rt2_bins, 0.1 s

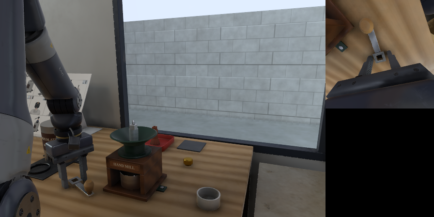R 343 190 815, 1 0 -100, -97 23 -1, 44. Camera -46 -337 1157, 83 50 -23, 51 -86 -2

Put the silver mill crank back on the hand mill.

0 128 128 128 128 128 128 228
